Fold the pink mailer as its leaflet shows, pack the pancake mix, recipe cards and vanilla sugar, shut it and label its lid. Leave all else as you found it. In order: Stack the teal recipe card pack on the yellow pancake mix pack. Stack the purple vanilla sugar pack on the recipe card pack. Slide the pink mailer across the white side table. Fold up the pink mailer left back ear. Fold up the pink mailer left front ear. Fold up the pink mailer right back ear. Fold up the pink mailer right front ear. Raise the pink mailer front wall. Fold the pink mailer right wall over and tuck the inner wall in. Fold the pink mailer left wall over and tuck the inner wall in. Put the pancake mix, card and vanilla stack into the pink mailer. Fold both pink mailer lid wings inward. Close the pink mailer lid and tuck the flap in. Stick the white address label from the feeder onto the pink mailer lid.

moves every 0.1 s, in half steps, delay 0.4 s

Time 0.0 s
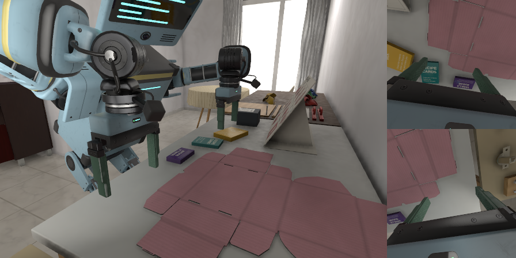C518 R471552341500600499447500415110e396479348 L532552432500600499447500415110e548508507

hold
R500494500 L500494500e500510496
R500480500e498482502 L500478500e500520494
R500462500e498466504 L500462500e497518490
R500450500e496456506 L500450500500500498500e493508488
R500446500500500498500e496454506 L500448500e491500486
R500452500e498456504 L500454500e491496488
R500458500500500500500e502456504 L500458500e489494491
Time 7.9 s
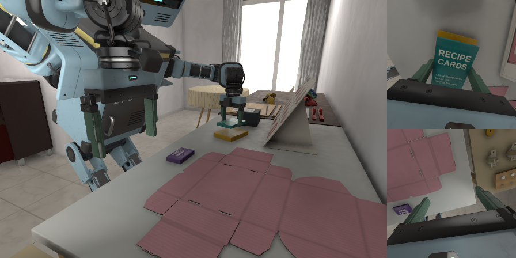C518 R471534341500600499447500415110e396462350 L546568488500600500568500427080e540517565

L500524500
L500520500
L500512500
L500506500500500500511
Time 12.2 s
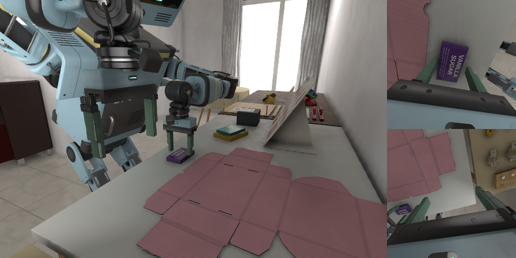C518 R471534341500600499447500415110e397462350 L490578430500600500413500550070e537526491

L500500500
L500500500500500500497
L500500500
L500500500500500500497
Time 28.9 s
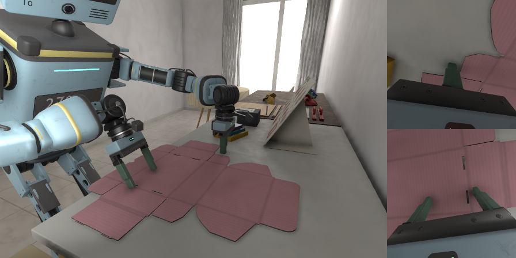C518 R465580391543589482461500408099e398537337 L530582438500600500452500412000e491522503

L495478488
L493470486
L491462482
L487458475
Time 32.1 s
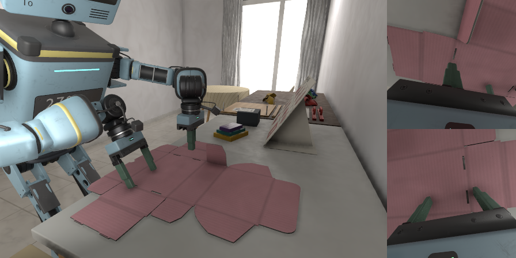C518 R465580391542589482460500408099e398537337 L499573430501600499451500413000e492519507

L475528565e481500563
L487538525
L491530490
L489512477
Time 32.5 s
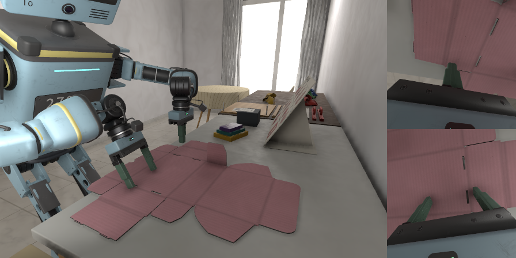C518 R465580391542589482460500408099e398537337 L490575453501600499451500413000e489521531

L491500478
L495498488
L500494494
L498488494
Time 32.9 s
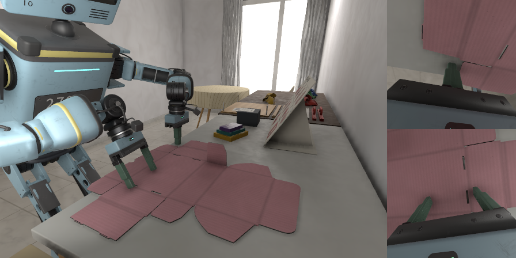C518 R465580391542589482460500408099e398537337 L486582461500600500451500413000e487522538

L498480492
L495472490
L493464482
L489458477
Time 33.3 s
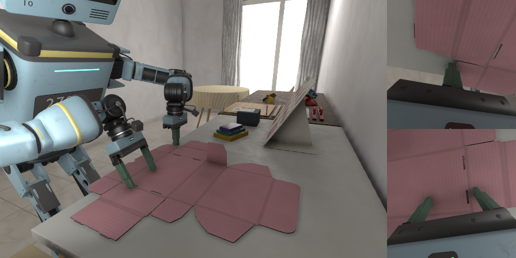C518 R465580391542589482460500408099e398537337 L484581459500600500451500413000e488523535

L482456463
L475458449
L467472436e515488435
L460490426
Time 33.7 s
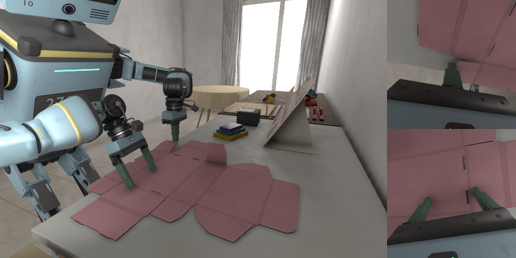C518 R465580391542589482460500408099e398537337 L484575458501600501451501413000e488521534

L460516424
L464526432
L471540445
L478550457
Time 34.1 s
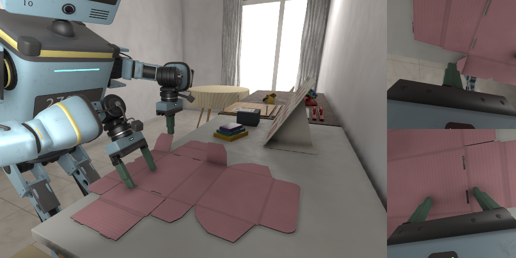C518 R465580391542589482460500408099e398537337 L479565449501600501451501413000e491517524

L485552473
L493546486
L498530494
L500512498
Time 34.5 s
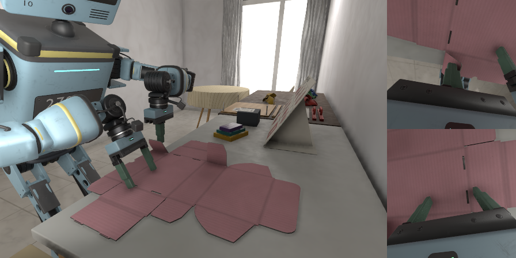C518 R465580391542589482460500408099e398537337 L471571435500600500451500413000e492521509

hold
hold
L510486499
R496522500502498508500 L524466497500498500540
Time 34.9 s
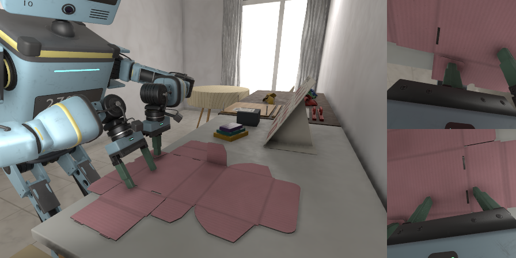C518 R465580391542589482460500408099e398537337 L469579431500600500451500413000e490526505

R506514494509502520500 L555460483500502500540e508466496
R515502483516506535500 L577470470500512502540
R530484470523512549500 L572482466500542502540
R538466464529514555460e547460522 L553492471500574500540
R533468442522510541460e530462508 L543498474500594500540
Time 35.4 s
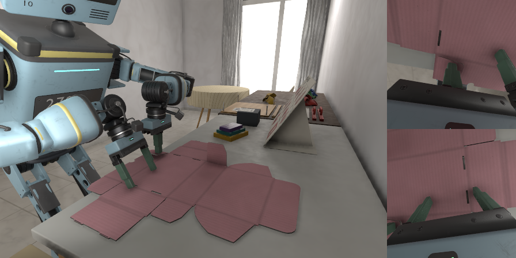C518 R465580391541589482460500408099e398537338 L471576431500600500452500413000e491525506

R527484406511506519460e501472490 L543500474500600500540
R524500381504502508460e481482477 L544504470498600500529
R523502373500500502460e479484477 L548504467498596500500
R520510379500500500460e483488481 L557512471500592500500
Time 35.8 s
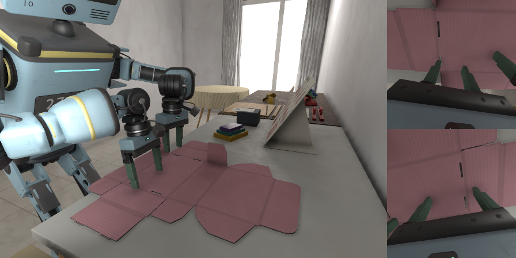C518 R470577385509599495454500411090e405532341 L485571425499600500428500430057e492519502

R520512387498500498467e489486487 L565514471498588500500
R515522413 L557524475498572500500
R510538455 L537538484500546498500
R503538490 L518546491500522498500
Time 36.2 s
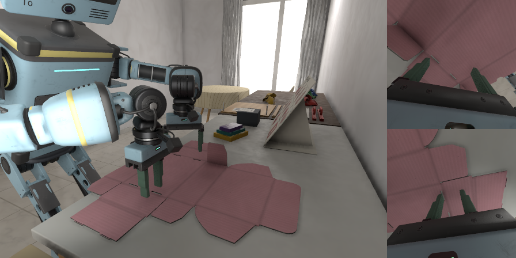C518 R476575363499600500452500412033e403527337 L495572419499600500400499495100e491517496

R500520502 L506542498
L500530500
L500520500500500500500
hold
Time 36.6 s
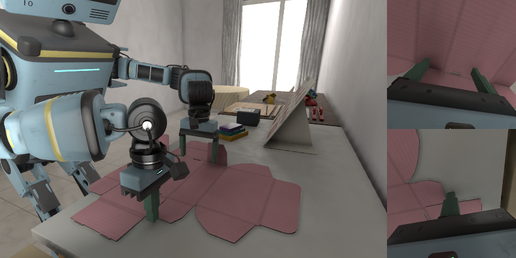C518 R479578345500600500452500413000e402526336 L505576414499600500409499543100e489518489

hold
R511504509
R519502515
R519502515
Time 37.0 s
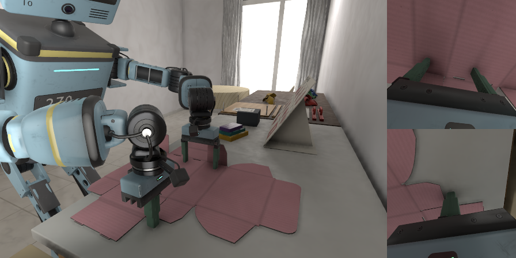C518 R479581345500600499452500412000e402527336 L507581413501600500412501548099e489520488

R513500509
R508496506 L498520500
R508488508
R511478509
R511470513
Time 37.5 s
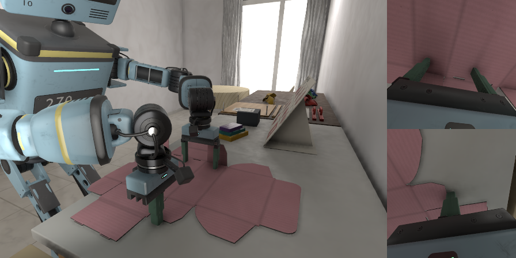C518 R481581347500600499452499413000e405527338 L507581413501600500412501548099e489520488

R515462519
R519456527
R526454541
R533458554
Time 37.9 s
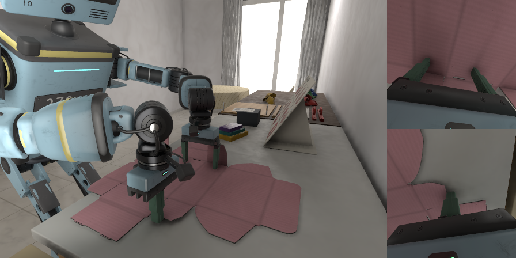C518 R481579347499600499451498413000e405526338 L507581413501600500412501547099e489520488

R540474568
R544494576e542490544
R542508570e541494546
R537524564
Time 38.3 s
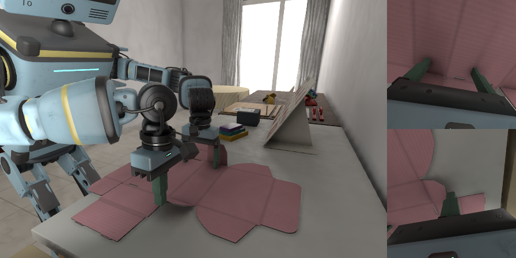C518 R483570350499600498451498413000e408522340 L507581413501600500412501547099e489520488

R531542552
R524552539
R515552521
R509546512
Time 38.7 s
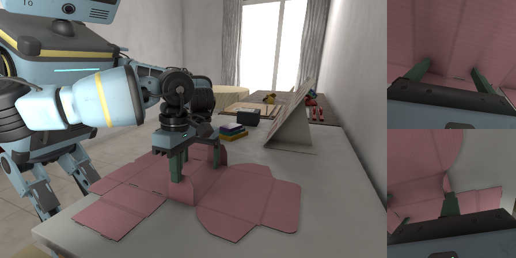C518 R490566363500600499452499412000e417520349 L507581413501600500412501547099e489520488

R504530504
hold
R502510500 L498520500
hold
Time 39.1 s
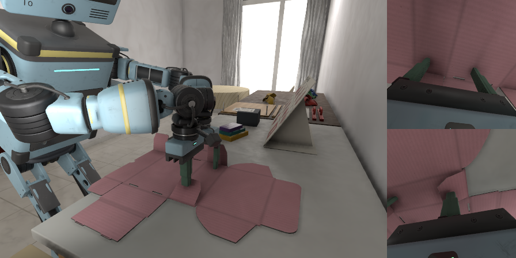C518 R496576374500600500452499412000e421524357 L507581413501600500412501547099e489520488

hold
R494490498
R480472501502498500500
R450464507
R423470512e453504436
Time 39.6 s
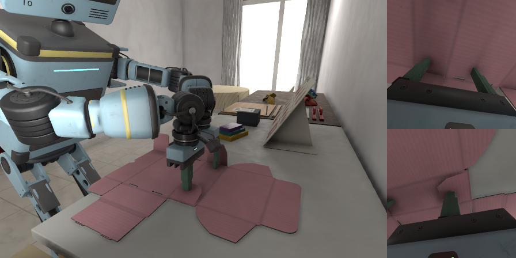C518 R497579375500600500452500413000e422525358 L507581413501600500412501547099e489520488

R400486505500500502500e436510429
R389500492e424516428
R385508480
R382510474
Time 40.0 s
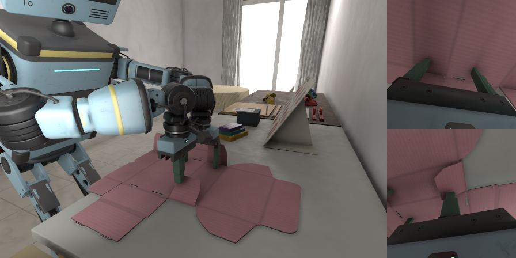C518 R489573376501600500452500412000e418525352 L507581413501600500412501547099e489520488

R382512474
R382512474
R387514476
R397518479
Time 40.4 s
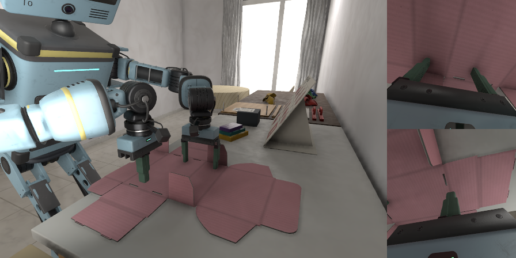C518 R466573374501600500452500412000e402528337 L507581413501600500412501547099e489520488

R433530488
R474538497
R503530512e506508504
R513512521
